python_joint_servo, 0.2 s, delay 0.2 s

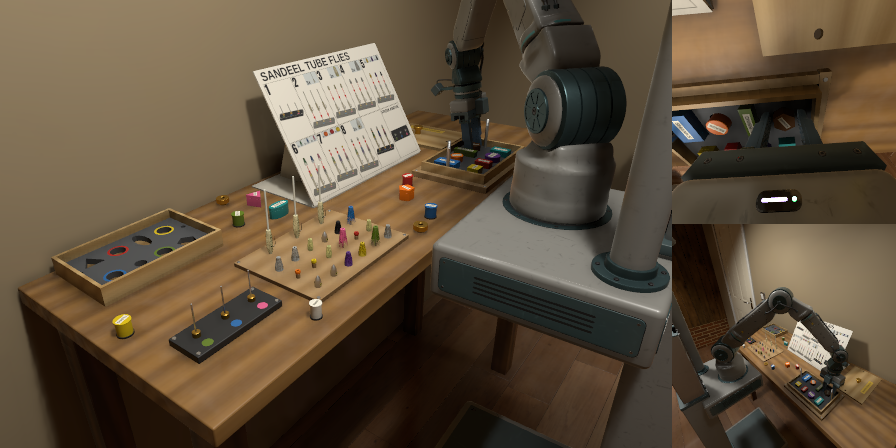R joints 44 46 -6 95 -6 47 -43, 378 -412 31, -20 0 -98, -3 -100 0, 38. Torso joints 562. Base. Camera -131 835 480, 54 -71 -46, -80 -60 -3
arm.servo_j([0.776, 0.809, -0.103, 1.654, -0.106, 0.824, -0.746])
arm.gripper.move(0.038)
torso.move(0.562)
base.move(0.000, 0.000, 0.000)

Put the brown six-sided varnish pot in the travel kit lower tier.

arm.servo_j([0.772, 0.774, -0.104, 1.662, -0.106, 0.850, -0.747])
arm.gripper.move(0.036)
